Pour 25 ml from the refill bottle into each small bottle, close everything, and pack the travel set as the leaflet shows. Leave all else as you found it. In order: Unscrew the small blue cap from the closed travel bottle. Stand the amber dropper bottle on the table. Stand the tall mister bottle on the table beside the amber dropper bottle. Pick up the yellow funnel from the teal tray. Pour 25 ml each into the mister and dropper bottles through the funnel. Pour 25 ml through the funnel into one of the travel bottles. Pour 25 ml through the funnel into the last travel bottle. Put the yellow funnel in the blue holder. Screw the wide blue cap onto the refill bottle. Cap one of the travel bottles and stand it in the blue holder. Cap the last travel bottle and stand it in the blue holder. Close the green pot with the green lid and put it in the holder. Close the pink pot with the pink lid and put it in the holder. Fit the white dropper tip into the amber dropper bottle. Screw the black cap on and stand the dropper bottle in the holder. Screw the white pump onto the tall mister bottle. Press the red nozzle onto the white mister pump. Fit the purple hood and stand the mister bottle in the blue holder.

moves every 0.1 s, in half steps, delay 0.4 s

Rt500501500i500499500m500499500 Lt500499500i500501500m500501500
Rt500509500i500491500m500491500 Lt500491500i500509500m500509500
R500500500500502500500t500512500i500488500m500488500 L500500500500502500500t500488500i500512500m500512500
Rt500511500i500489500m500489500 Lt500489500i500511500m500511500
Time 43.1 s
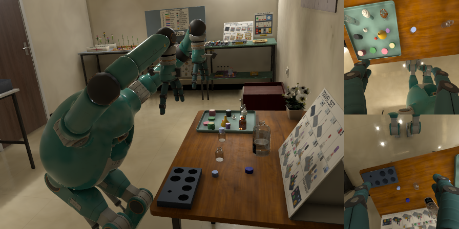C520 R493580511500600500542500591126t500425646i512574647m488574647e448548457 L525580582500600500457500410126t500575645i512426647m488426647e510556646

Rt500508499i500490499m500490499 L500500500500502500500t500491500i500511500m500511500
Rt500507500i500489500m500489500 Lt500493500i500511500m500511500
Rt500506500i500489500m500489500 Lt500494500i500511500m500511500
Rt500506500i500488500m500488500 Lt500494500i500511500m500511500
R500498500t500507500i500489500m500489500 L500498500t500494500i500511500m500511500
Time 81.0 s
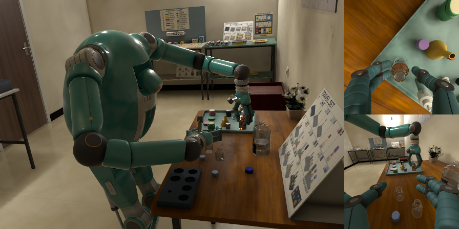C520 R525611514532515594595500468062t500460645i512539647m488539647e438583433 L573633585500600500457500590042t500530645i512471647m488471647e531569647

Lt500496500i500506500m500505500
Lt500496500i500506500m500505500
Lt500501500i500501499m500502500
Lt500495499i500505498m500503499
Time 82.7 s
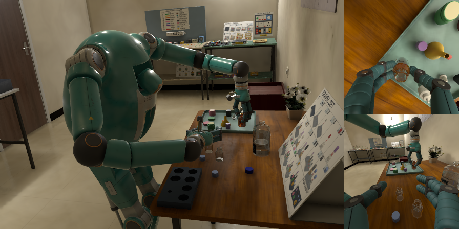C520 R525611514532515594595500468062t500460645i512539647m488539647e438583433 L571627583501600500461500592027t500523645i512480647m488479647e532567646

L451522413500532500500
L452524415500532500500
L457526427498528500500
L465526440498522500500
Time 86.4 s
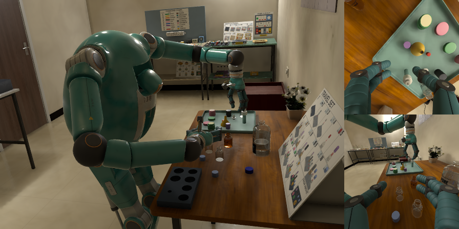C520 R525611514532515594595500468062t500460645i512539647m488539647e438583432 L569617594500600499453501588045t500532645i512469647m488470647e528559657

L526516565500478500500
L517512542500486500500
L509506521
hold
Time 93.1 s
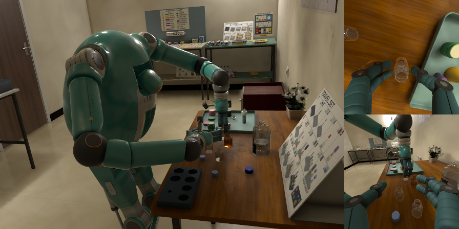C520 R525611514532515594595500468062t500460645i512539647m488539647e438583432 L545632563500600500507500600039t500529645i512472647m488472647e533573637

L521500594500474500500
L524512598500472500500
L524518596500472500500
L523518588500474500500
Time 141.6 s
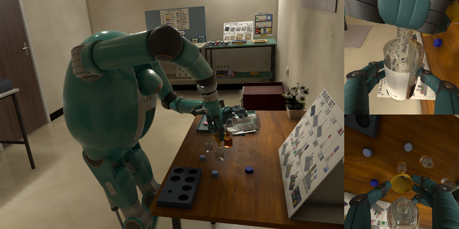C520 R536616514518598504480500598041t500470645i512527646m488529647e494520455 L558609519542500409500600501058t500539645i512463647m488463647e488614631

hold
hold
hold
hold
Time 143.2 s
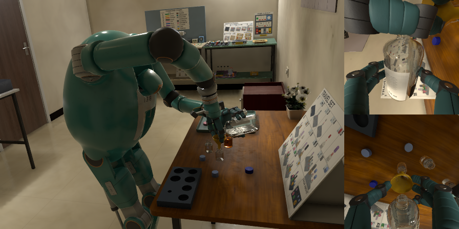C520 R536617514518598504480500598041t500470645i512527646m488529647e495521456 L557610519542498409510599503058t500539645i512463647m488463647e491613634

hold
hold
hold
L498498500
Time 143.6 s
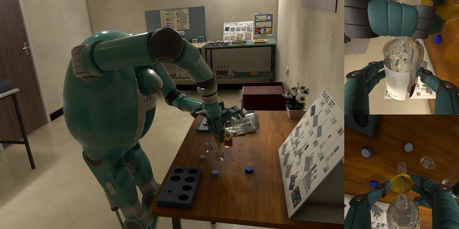C520 R536617514518598504480500598041t500470645i512527646m488529647e495521456 L557609519542497409513599503058t500539645i512463647m488463647e493612635

hold
hold
L500500500502500498500
hold
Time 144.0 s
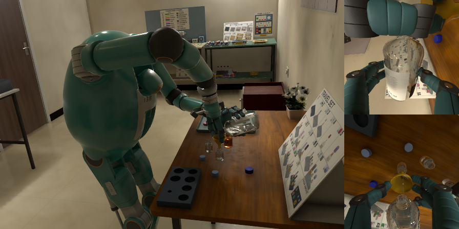C520 R536617514518598504480500598041t500470645i512527646m488529647e495521456 L557609519542497409514599503058t500539645i512463647m488463647e494611636

L500498500
Ri500495499
hold
hold
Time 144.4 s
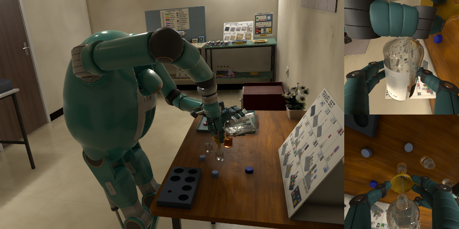C520 R536617514518598504480500598041t500470645i512527646m488529647e495521456 L557609519541497409515599503058t500539645i512463647m488463647e493611635

L500500500500500498500
hold
hold
L500498500
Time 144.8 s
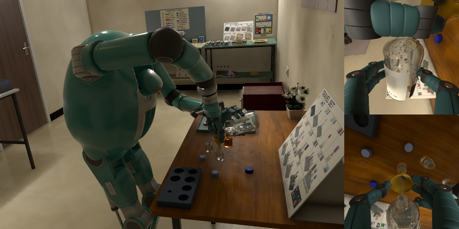C520 R536617514518598504480500598041t500470645i512527646m488529647e495521456 L557609519541497409515599504058t500539645i512463647m488463647e492612635

hold
hold
L500498500500500498500
hold
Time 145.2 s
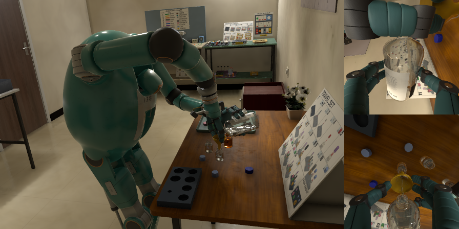C520 R536617515518598504480500598041t500470645i512527646m488529647e495521456 L557609519542497409516599504058t500539645i512463647m488463647e494611636

hold
hold
hold
L500500500502500498500
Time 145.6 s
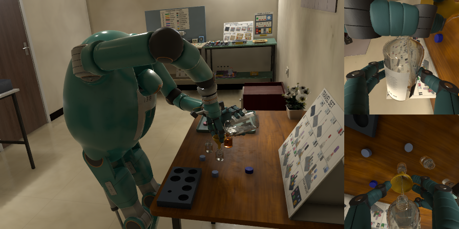C520 R536617514518598504480500598041t500470645i512527646m488529647e495521456 L557609519541496409516599504058t500539645i512463647m488463647e494610636

hold
hold
L500498500
hold
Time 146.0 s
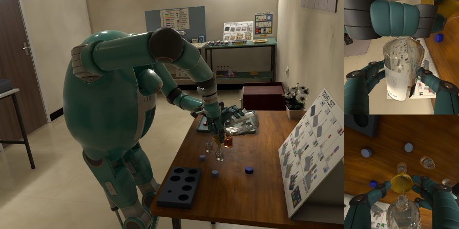C520 R536617514518598504480500598041t500470645i512527646m488529647e495521456 L557608519541496409517598503058t500539645i512463647m488463647e495610637

hold
L500500500500500498500
hold
L500500500500500500500
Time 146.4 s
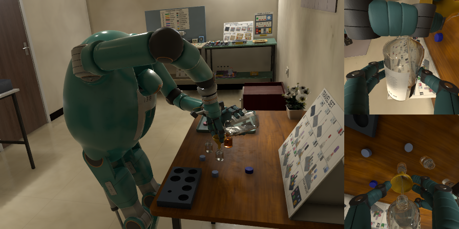C520 R536617514518598504480500598041t500470645i512527646m488529647e495521456 L557608519541496409518598504058t500539645i512463647m488463647e494611636

L500504500499500508500e480512486
L502508500498500514500e467520478
L502512502496500517500e472516481
L502512502496500517500e482510488
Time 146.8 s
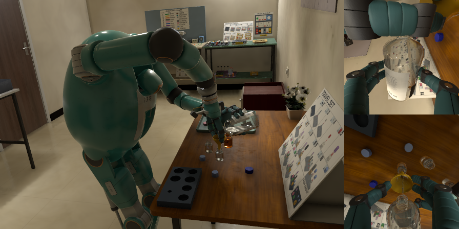C520 R536617514518598504480500598041t500470645i512527646m488529647e495521456 L557608519541496409519598504058t500539645i512463647m488463647e495610637

L502506500497500510500
L502504500499500506500
hold
L500500500
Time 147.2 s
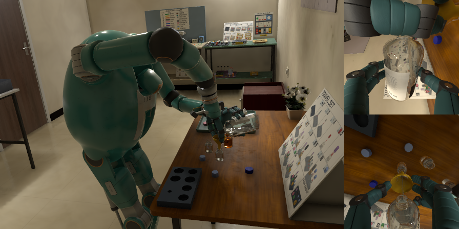C520 R536617514518598504480500598041t500470645i512527646m488529647e494521456 L557610519541498409510599503058t500539645i512463647m488463647e490613634

hold
hold
hold
hold
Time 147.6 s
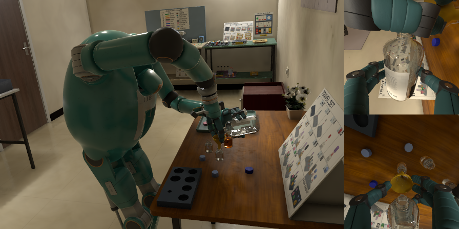C520 R536617514518598504480500598041t500470645i512527646m488529647e494521456 L557611519541499409505600501058t500539645i512463647m488463647e489613633

hold
hold
hold
hold
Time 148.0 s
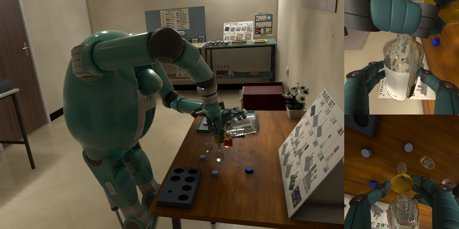C520 R536617514518598504480500598041t500470645i512527646m488529647e494521456 L557611519542499409505600501058t500539645i512463647m488463647e489613633

hold
hold
hold
L506494501500500502500
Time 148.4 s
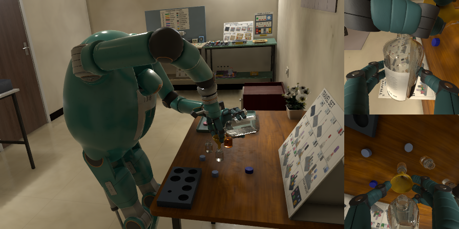C520 R536617514518598504480500598041t500470645i512527646m488529647e494521456 L557611519542499409505600501058t500539645i512463647m488463647e489613633

R500498500500502500500 L514486502499500506500
R498484498 L521486506494502519500
R495470495 L527490507492504533500
R483462478500504500500 L529504507488506552500
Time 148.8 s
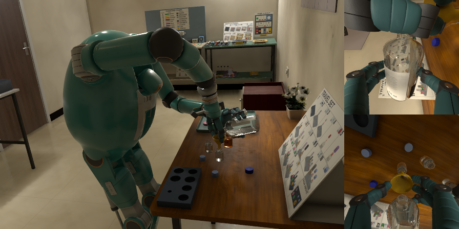C520 R536617514518598504480500598041t500470645i512527646m488529647e494521456 L557611519542499409505600501058t500539645i512463647m488463647e489613633

R469466459500510502500e466466466 L529522507484506568500
R452482437500518504500e454472453 L527530507483506579500
R440500421498522504500 L525532507483504581500
R433510413498524504500 L525534507486502582500
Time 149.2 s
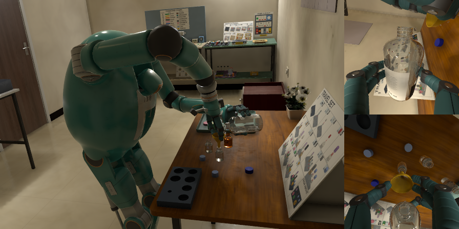C520 R535614514518598504481500598041t500470645i512527646m488529647e493519455 L562608520540502408490600498058t500539645i512463647m488463647e491613631

R431514410498526504500 L527532505486502584500
R431516412498526504500 L527534505488502584500
R431518412498526502500e417500447 L525534507491500580500
R431518412498526502500e412500452 L521532506494498565500
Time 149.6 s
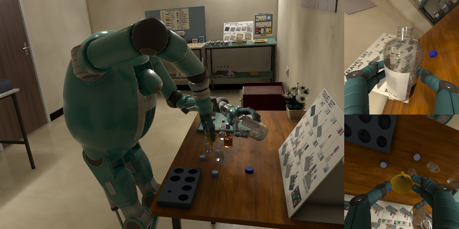C520 R525610501517599501493500600041t500470645i512527646m488529647e483514444 L567615522532511406438578489058t500539645i512463647m488463647e495612628

R431520412498526502500e408504459 L515528504496498551500
R434524417498524502500 L506524501498498531500
R443524424498522502500 L504518502499500512500
R457524445498516502500 L500516502
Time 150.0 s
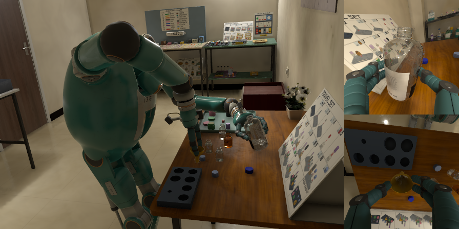C520 R510613481515599497513501599041t500470645i512527646m488529647e466514431 L573622523520520404404525485058t500539645i512463647m488463647e503609625

R474516465500510502500 L502506500
R488508483 L500504500
R497504494498502500500
hold
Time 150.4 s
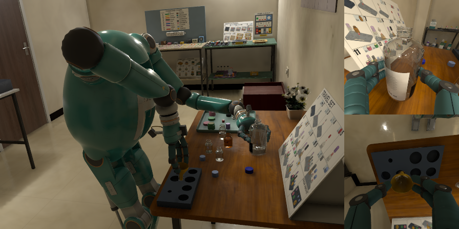C520 R498618465513599495529501596041t500470645i512527646m488529647e446516423 L575627523516522404401500484058t500539645i512463647m488463647e505607623

R500500500500500500500
hold
hold
R486504504498500498500
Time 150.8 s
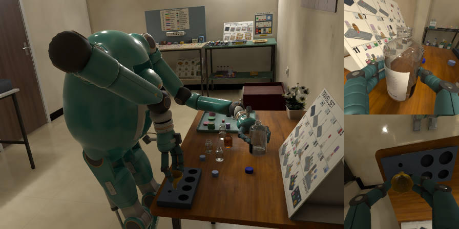C520 R492621458512599493535502594041t500470645i512527646m488529647e442517422 L575628523515522404401500484058t500539645i512463647m488463647e505607622

R475510507497500494500
R475510507
R482508504498500496500
R490510501
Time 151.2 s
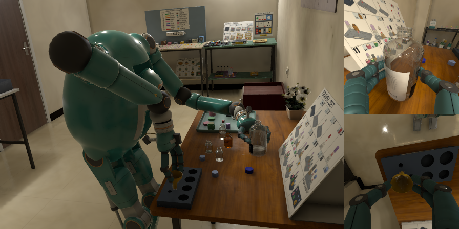C520 R492621458512599493535502594041t500470645i512527646m488529647e441517422 L575628523515522404401500484058t500539645i512463647m488463647e505607622

R498512500
R500512500
R502508500
R502504500
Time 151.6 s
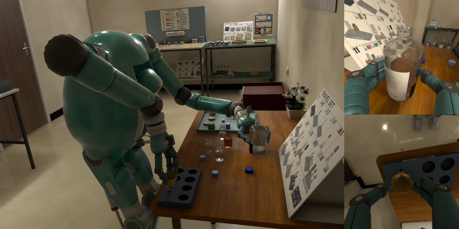C520 R488623459514599492535502594041t500470645i512527646m488529647e439518421 L575628523515522404401500484058t500539645i512463647m488463647e505607622

hold
hold
R500512500
R500522500
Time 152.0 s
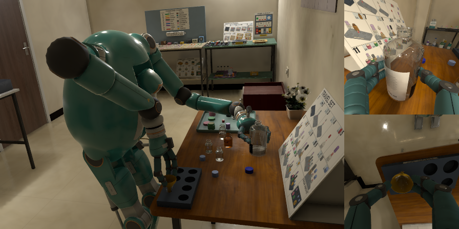C520 R487625459515598491535503594041t500470645i512527646m488529647e440520421 L575628523515522404401500484058t500539645i512463647m488463647e505607622

R500520500
R500510500
hold
hold
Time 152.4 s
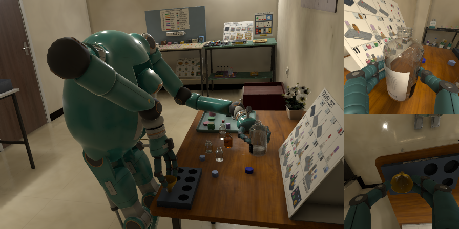C520 R487626459515598491535503594041t500470645i512527646m488529647e440520421 L575628523515522404401500484058t500539645i512463647m488463647e505607622

hold
Rt500505499i500497499m500495499
R500500500502502500500t500501500i500499500m500499500
Rt500499500i500501500m500501500
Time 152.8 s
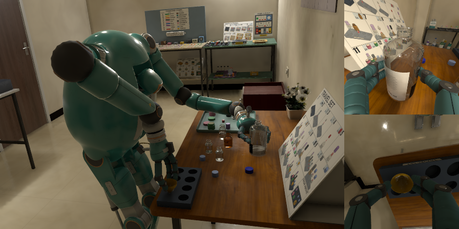C520 R487629459515598491535503594041t500470645i512527646m488529646e442522421 L575628523515522404401500484058t500539645i512463647m488463647e505607622

R502500500500498500500t500498500i500503500m500503500
Rt500497500i500504500m500504500
Rt500494500i500508500m500506500
Rt500494500i500507500
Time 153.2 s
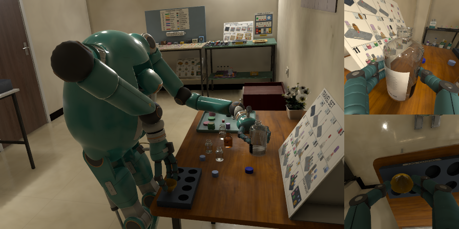C520 R487629459515598492536502593042t500470645i512528646m488529647e441522421 L575628523515522404401500484058t500539645i512463647m488463647e505607622

R500498500m500504500
R502486500
R506474503500498500500
R525466511498492502500e519476508
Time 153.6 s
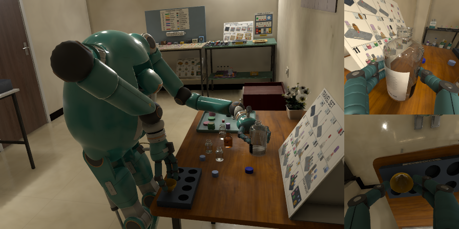C520 R487629459515598492535502594049t500466646i512532646m488533647e442522421 L575628523515522404401500484058t500539645i512463647m488463647e505607622

R547468519498484504500
R570486526499474506500
R587504534499468508500
R595514539499466508500
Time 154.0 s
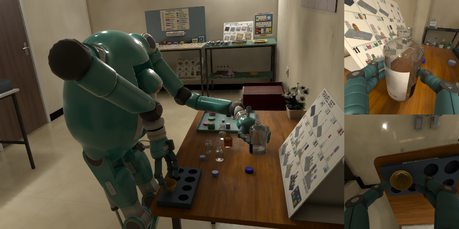C520 R488626459515598492534502594057t500462645i512537646m488537647e440520421 L575628523515522404401500484058t500539645i512463647m488463647e505607622

R597516539499464508500
R597516539501464508500
R597516539501464508500
R595518539501464506500
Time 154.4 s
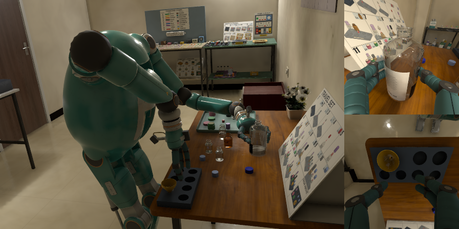C520 R502623465512599493517505598058t500462645i512537646m488537647e455518425 L575628523515522404401500484058t500539645i512463647m488463647e505607622

R595518539501464506500e571528558
R597520537501464506500e568534560
R597518537501466506500
R591520535503466506500
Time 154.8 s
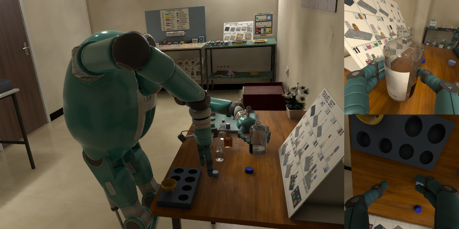C520 R523626474507600496489505599058t500462645i512537646m488537647e476521436 L575628523515522404401500484058t500539645i512463647m488463647e505607622

R584518532502468504500
R563518525502476502500
R540512515500486500500
R519506506500494498500
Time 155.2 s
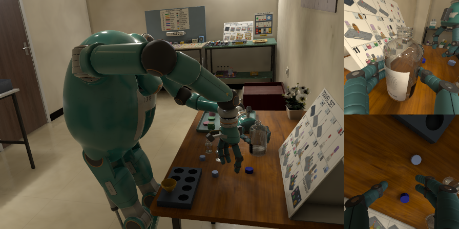C520 R544630483502600498463503593058t500462645i512537646m488537647e491530449 L575628523515522404401500484058t500539645i512463647m488463647e505608623

R508502501500498498500
R502500498
hold
R500502498t500504500i500496500m500496500
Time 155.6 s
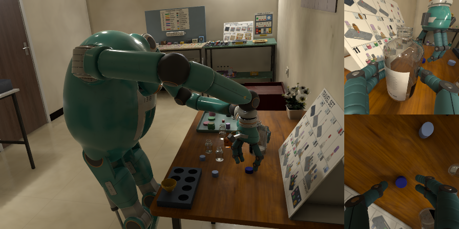C520 R558634488499600500447500585058t500462645i512537646m488537647e499539460 L575628523515522404401500484058t500539645i512463647m488463647e506608623

R502512498t500511500i500489500m500488500
R502522498t500504500i500497500m500497500
R502524500t500502500i500498500m500498500
R502520500t500501500i500499500m500499500
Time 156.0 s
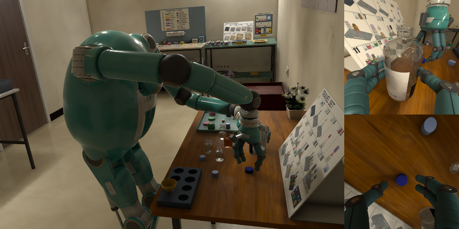C520 R559634489500600500446500584058t500462645i512537646m488537647e499540461 L575628523515522404401500484058t500539645i512463647m488463647e506608623

R502512500t500505499i500496499m500495499
Rt500503500i500497500m500497500
Rt500501500i500499500m500499500
Rt500503500i500498500m500498500
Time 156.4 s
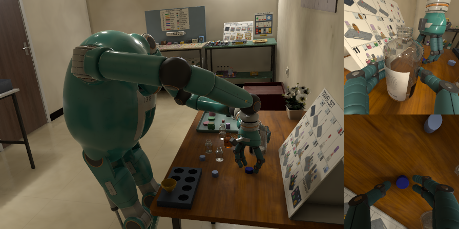C520 R559638488500600500446500584046t500468646i512531647m488531647e499543461 L575628523515522404401500484058t500539645i512463647m488463647e506608623

Rt500504500i500496500m500496500
Rt500505500m500495500
R500500500500502500500t500505500i500496500m500495500
Rt500505500i500496500m500495500
